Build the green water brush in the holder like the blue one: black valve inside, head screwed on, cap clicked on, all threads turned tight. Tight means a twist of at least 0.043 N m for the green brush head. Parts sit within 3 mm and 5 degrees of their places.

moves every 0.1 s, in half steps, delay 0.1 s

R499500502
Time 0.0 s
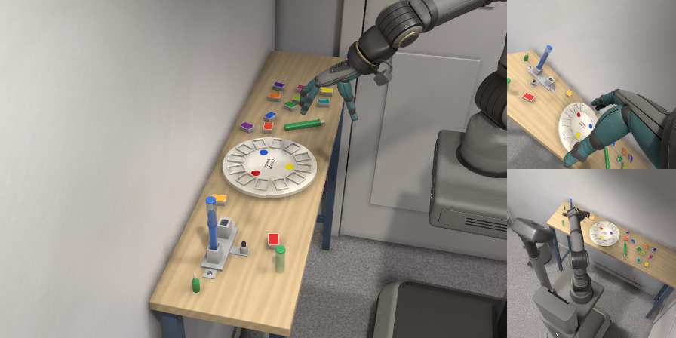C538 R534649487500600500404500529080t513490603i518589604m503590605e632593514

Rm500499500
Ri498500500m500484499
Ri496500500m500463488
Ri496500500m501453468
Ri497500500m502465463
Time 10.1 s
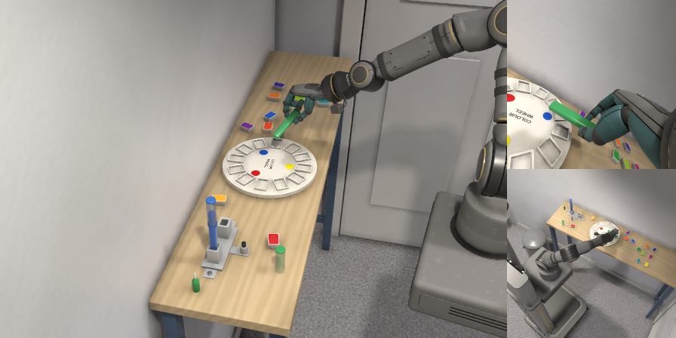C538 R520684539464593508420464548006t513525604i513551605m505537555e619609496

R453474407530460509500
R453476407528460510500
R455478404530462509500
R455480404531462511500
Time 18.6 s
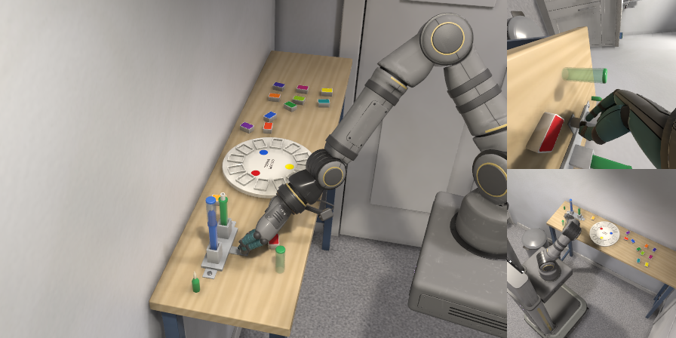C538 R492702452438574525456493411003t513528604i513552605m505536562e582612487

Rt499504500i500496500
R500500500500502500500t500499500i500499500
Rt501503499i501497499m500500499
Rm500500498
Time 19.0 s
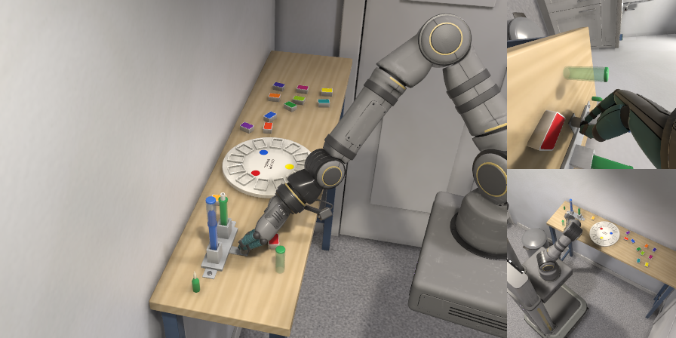C538 R492702452437574524457493410000t512530605i513549606m505536562e583612488

Rt501505499i501496499m500500497
Ri500497499m500500497
hold
Rm500500498
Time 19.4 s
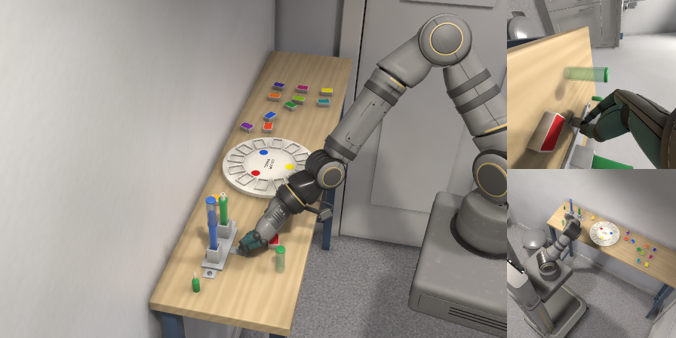C538 R492702452438574525456493410000t513530604i514549605m505536559e582612487

hold
R498496501
R498492501
R498486501
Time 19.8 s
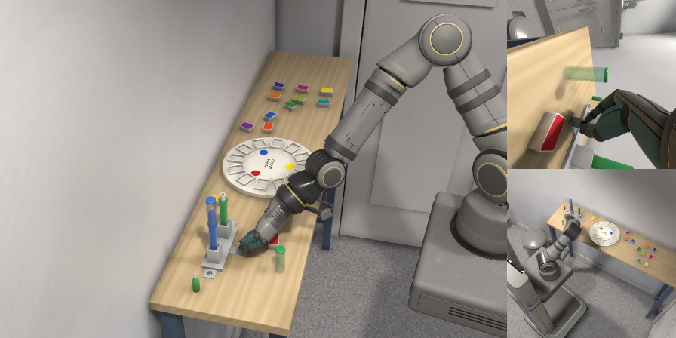C538 R492702452438574525456493410000t513530604i513549605m505537558e582612487

R500480500
R500474500
R501466502
R500448504
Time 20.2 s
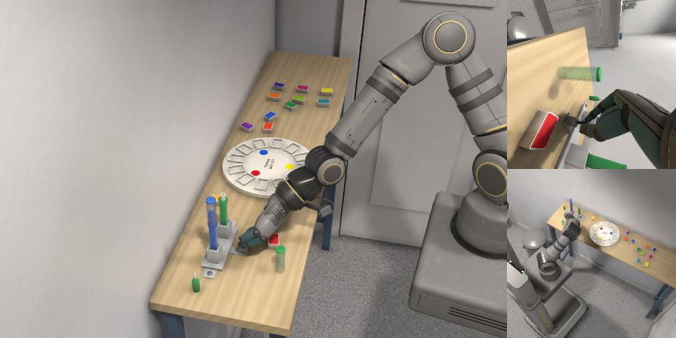C538 R492699452438574525456493410000t513530604i513549605m505537558e584611487

R499420507
R496396515500498500500
R491382524500496500500
R478390540500494500500
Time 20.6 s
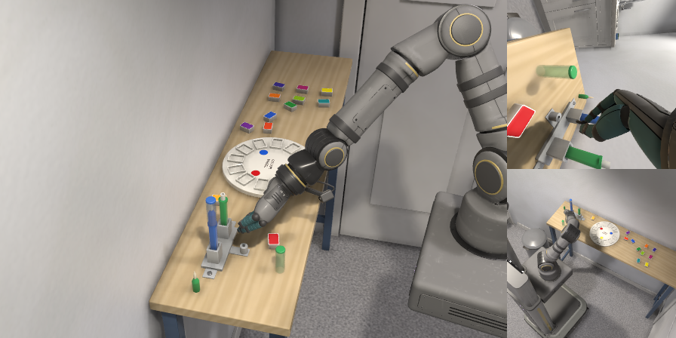C538 R492688452438574524456493410000t513531604i513549605m505537558e591608488

R460414559500492500500
R450448561
R452484551500494500500e477554543
R464504528e476534521
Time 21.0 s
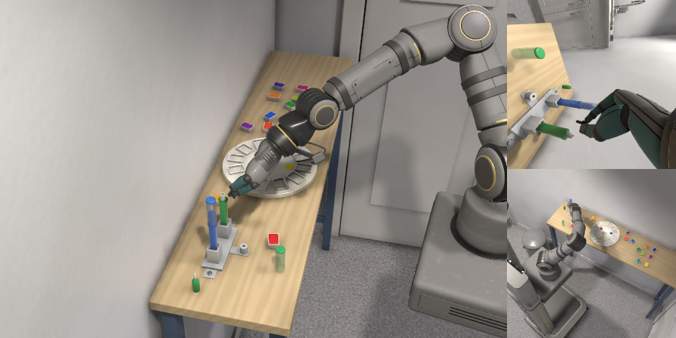C538 R487672460437574522460493409000t513531604i513549605m505537558e596615499

Re484518509
hold
R499502503
hold
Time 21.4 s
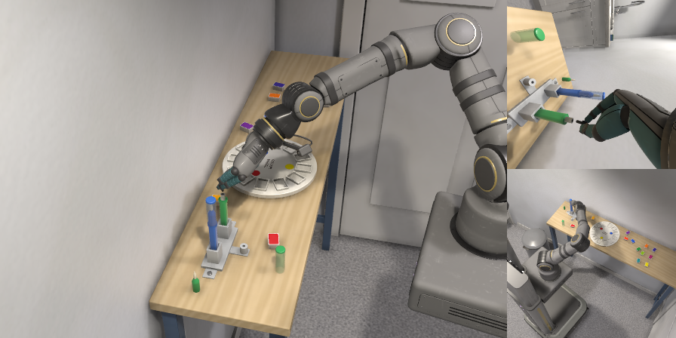C538 R482673463437575521461493408000t513531604i513549605m505537558e593619502

hold
hold
R500498500
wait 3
R500506500
R500510500
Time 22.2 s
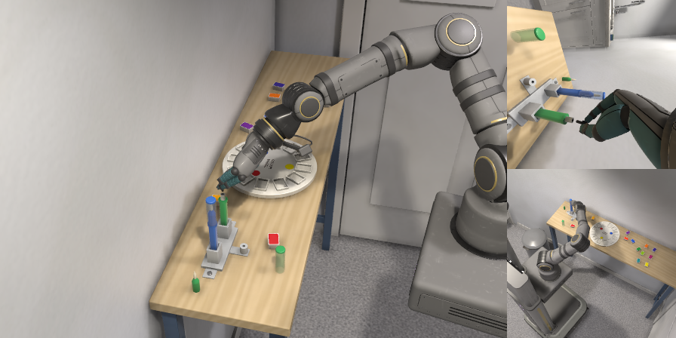C538 R482673464437574521461493408000t513531604i513549605m505537558e593619502

R502516499
R502516499
hold
hold
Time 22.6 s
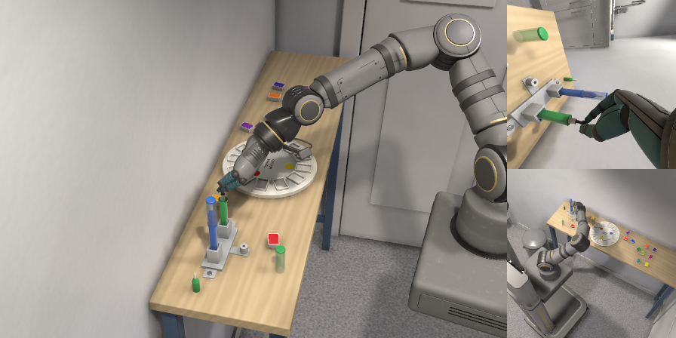C538 R483675463437574521461493408000t513531604i513549605m505537558e592620502

hold
hold
R498506501
R498512501t500503499
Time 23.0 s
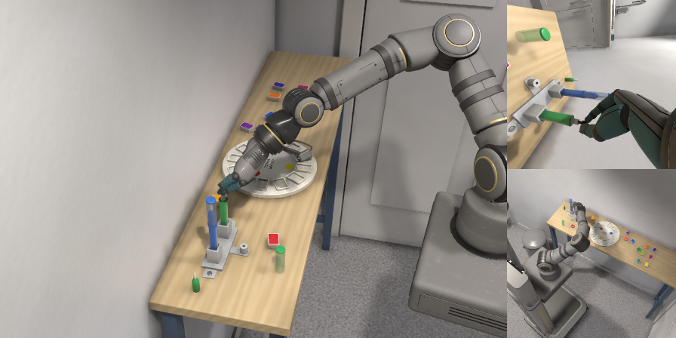C538 R483676463437574521461493408000t513531604i513549605m505537558e592620502

R499512503500498500500t500501500i500499500
Rt500499500i500501500
Rt500499500i500501500
R501500502500498500500t500498500i500502500
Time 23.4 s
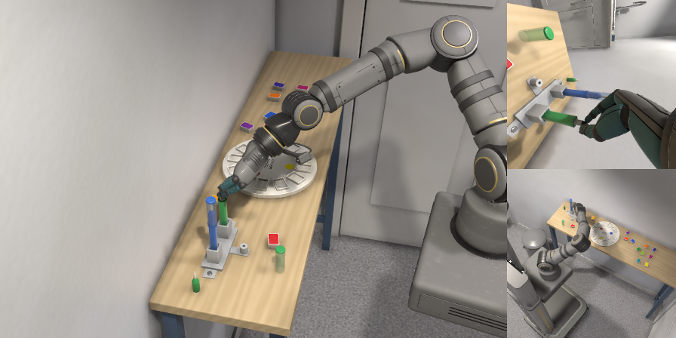C538 R483677463436574521462493408001t513529605i513549605m505537558e592621503

R500500500t500497500i499503500
Rt500496500i499505500
Rt500496500i500503500m500500502
Ri500502500
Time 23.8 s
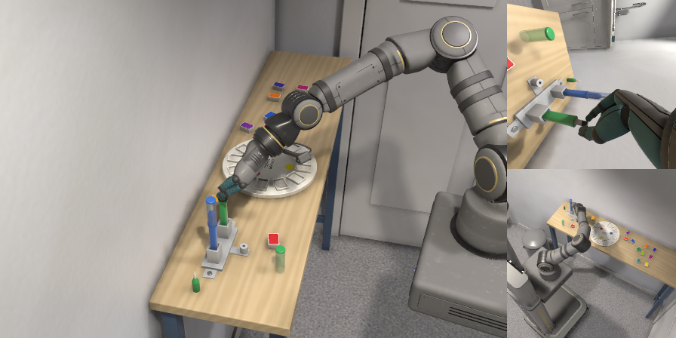C538 R483678463436574520463493407006t513526605i513553605m505536558e592621503

R502498499i500501500
R508490499m500500502
R515482496500502500500
R519474494m500500502
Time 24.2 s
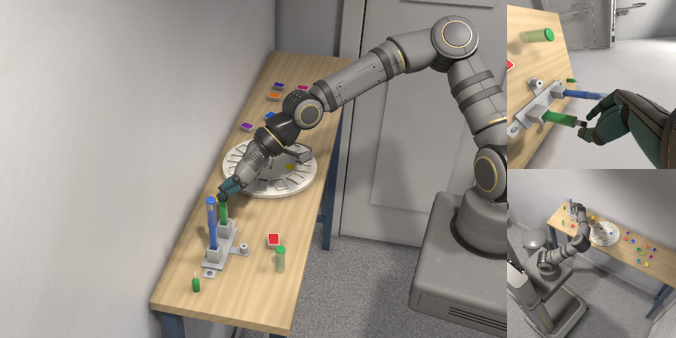C538 R483677463436574520463493407008t513524605i513555605m505536560e592621503

R521474493m500500502
R515482496
hold
R503496501
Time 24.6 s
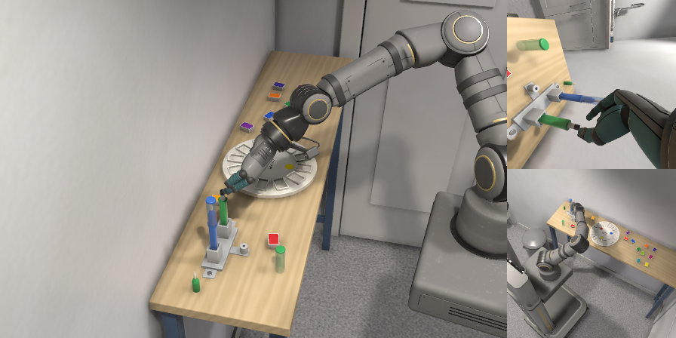C538 R486673462436574521462493408008t513524605i513555605m505536562e596618502

hold
hold
hold
Ri500501500
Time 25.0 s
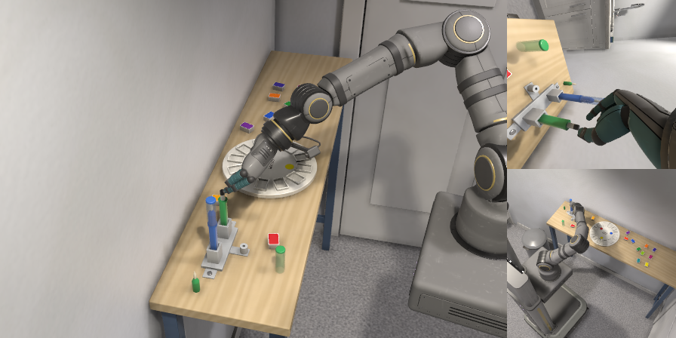C538 R486673462436574521462493408008t513524605i513555605m505536562e596618502

Rt500495501i500506502m499500505
Rt500484502i500518502m499506521
Rt500473500i505527500m499526537
Rt500472497i505525497m501548535
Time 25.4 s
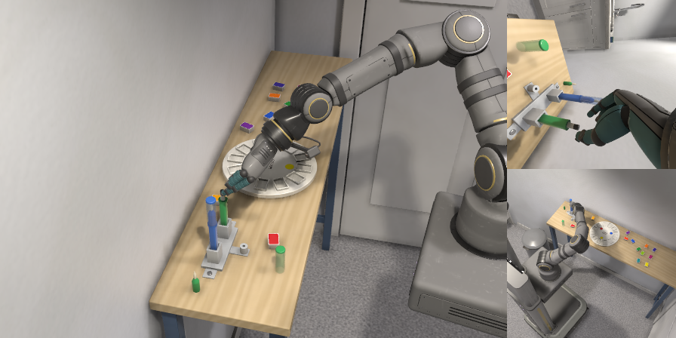C538 R486673462436574521462493408025t513514606i514567608m504538577e596618502

Rt500480497i503517497m503546520
Ri502508498m500526505
Ri502503499m500512500
hold
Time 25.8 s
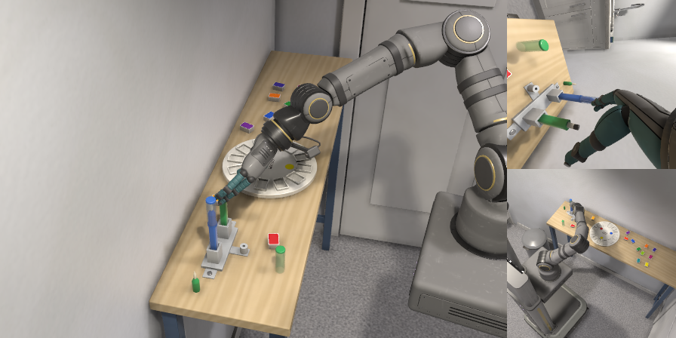C538 R486673462436574521462493408080t513490603i518589604m506585606e596618502

hold
R507496495499506492500t500506501i501498500m500498499
R513494490499514483500t500511501i501493500m500492499
R527494477500522474500t500514501i501489500m500488500
